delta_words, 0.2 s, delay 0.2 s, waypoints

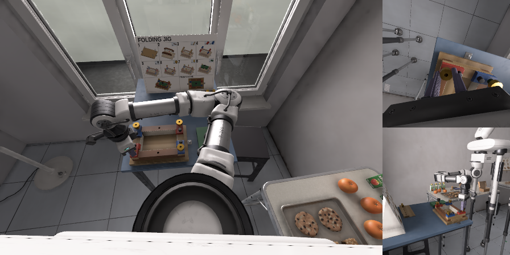R -241 539 268, 0 100 1, -57 -1 82, 27. Base. Head 1 55. Camera 631, 0 82 58, 100 0 0

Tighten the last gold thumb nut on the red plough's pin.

R cw 3 close 13 B500500500
